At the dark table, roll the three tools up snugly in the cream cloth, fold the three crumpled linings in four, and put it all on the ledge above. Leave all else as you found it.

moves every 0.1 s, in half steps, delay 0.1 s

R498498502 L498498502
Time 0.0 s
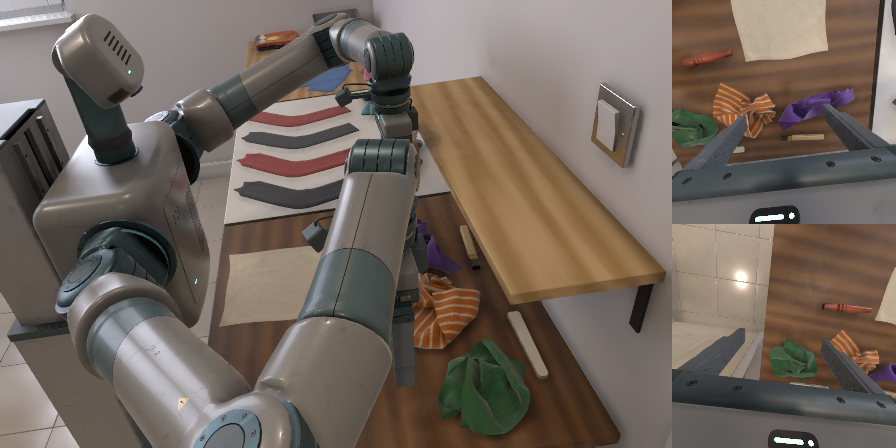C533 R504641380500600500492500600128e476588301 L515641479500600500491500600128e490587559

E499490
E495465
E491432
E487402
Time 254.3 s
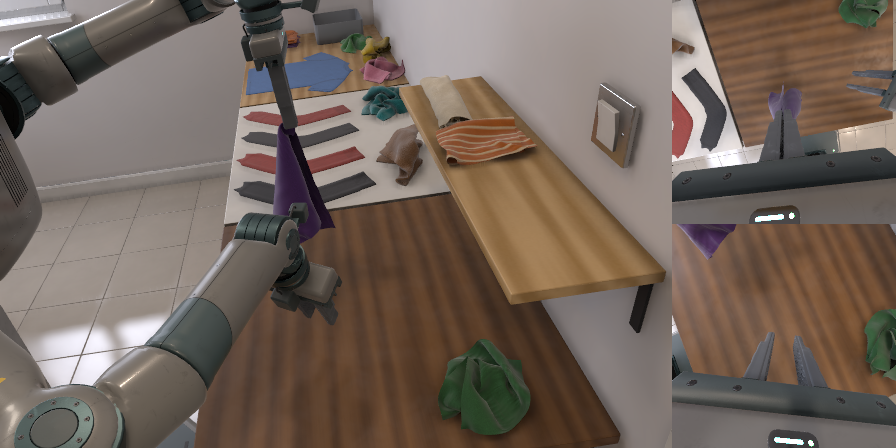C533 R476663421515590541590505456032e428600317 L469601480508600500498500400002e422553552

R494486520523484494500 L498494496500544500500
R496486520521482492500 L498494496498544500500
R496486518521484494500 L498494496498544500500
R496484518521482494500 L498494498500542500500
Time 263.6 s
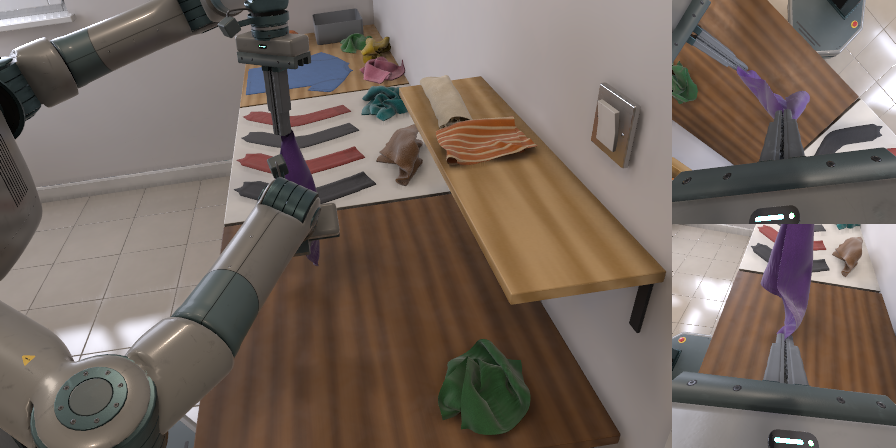C533 R469643448494572569600500508001e434600326 L464605483495600493419500559002e421559556

R491470471480500498500e512450501 L490514505500542500500e498486500
R490470473480500498500 L490512505500542502500e500488496
R489468471480500498500 L490512505500542502500e502500496
R490470473480500498500 L490514503500542502500
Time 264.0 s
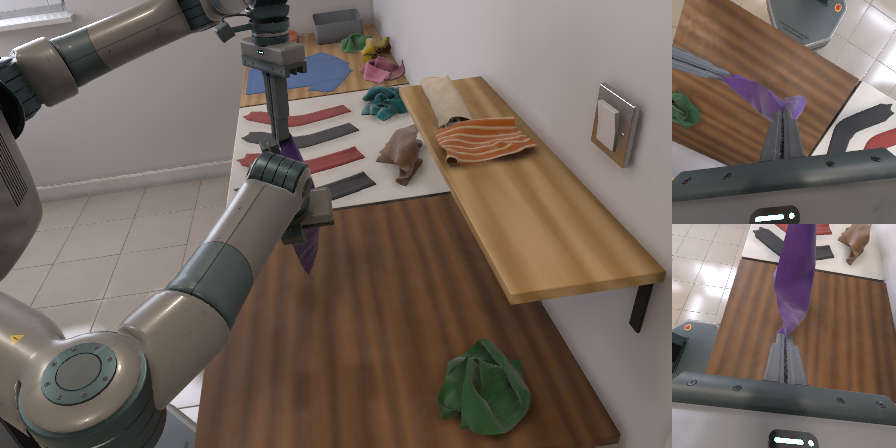C533 R468638443495579561600500508001e435592325 L462608484493600494435500576002e420558557

R490470475480500498500 L492516503500542502500
R490468475480500498500 L490516503500542502500
R488466475480500498500 L490516505500542502500
R488466475480500498500 L490516505500542502500
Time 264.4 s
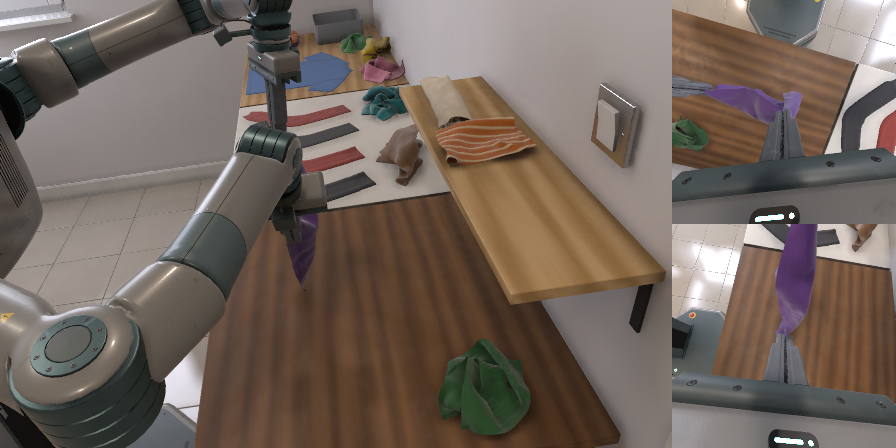C533 R467633439496585552600500508001e437585326 L461611484490599496455499590002e421560556

R488466477480500498500 L490514503500542502500e502498496
R490466477480500500500 L492514503500542502500e500486496
R488466479480500500500 L492516503500542502500e500486496
R488466479480500498500 L490516503500542502500e505504494
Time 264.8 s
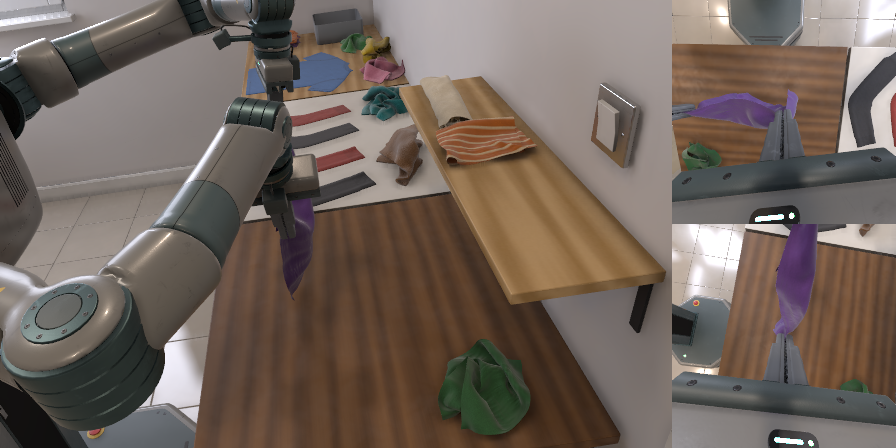C533 R466628435496591542600500508001e438578327 L460614485488599498478499598002e421560556

R488466479478498498500 L490518501500542502500e507510493
R490464479480500498500 L490518501498542502500
R490466481482500498500 L492516501500538502500
R489472485484500499500 L492514501500532502500
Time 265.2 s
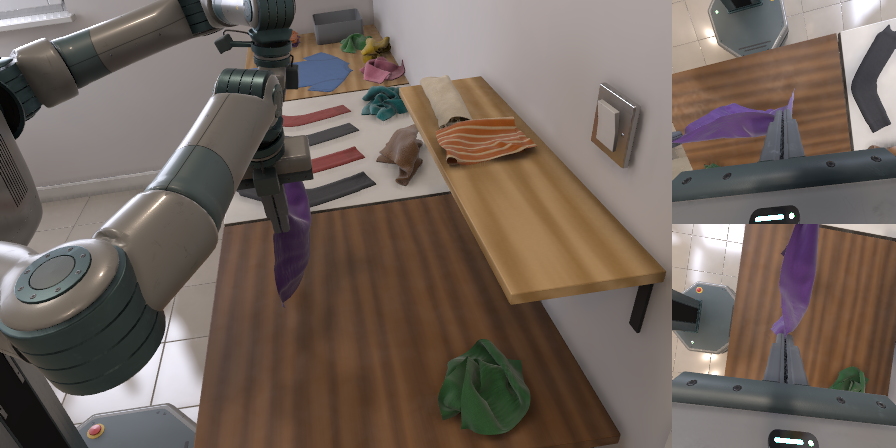C533 R464622431497595531600500508001e439570330 L459617485487599501502500600002e422560556

R491478489486500499500 L494508499500526500500
R493484493 L494506499500520500500
R494488495494500499500
R496494498
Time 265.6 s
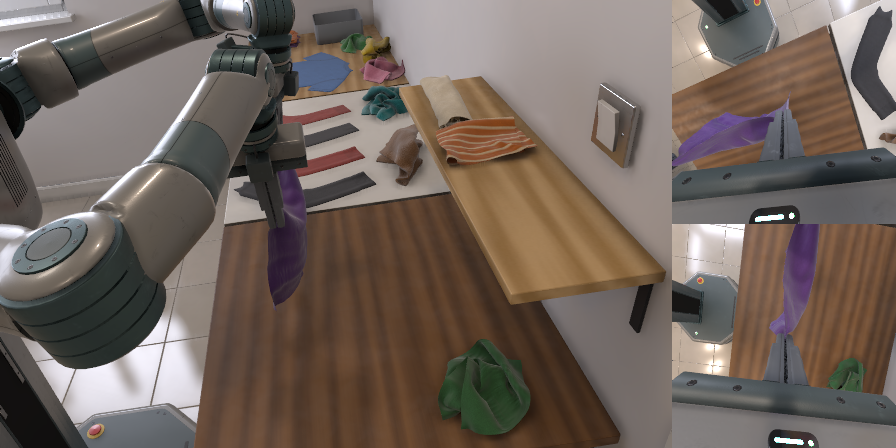C533 R463619430498597525600500508001e440565332 L458618485487599502516500599002e422562555

hold
hold
hold
hold
